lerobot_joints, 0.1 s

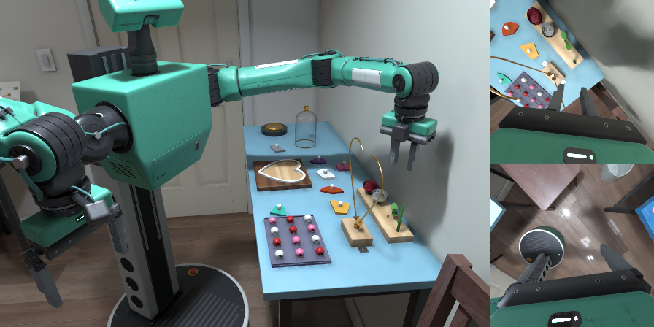R joints 22 126 -21 129 120 -73 21, 344 -464 284, 0 0 -100, 0 -100 0, 110. L joints 98 25 -88 71 91 -99 116, 714 163 257, 2 7 -100, 94 -33 0, 32. Torso joints 588. Base. Camera 760 -679 654, -46 77 -45, 87 49 -5
{"right_j1.pos": 21.9, "right_j2.pos": 126.4, "right_j3.pos": -20.9, "right_j4.pos": 129.2, "right_j5.pos": 120.0, "right_j6.pos": -73.3, "right_j7.pos": 21.0, "right_grip.pos": 100, "left_j1.pos": 97.8, "left_j2.pos": 25.0, "left_j3.pos": -88.3, "left_j4.pos": 71.0, "left_j5.pos": 91.1, "left_j6.pos": -99.0, "left_j7.pos": 116.3, "left_grip.pos": 30, "t1.pos": 588.1, "forward.pos": 0.0, "left.pos": 0.0, "turn_left.pos": 0.0}

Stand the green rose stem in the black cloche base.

{"right_j1.pos": 21.8, "right_j2.pos": 126.5, "right_j3.pos": -20.9, "right_j4.pos": 129.3, "right_j5.pos": 120.0, "right_j6.pos": -73.3, "right_j7.pos": 21.0, "right_grip.pos": 100, "left_j1.pos": 95.2, "left_j2.pos": 26.2, "left_j3.pos": -88.8, "left_j4.pos": 70.8, "left_j5.pos": 89.3, "left_j6.pos": -96.9, "left_j7.pos": 116.8, "left_grip.pos": 30, "t1.pos": 588.2, "forward.pos": -0.1, "left.pos": 0.1, "turn_left.pos": 0.0}
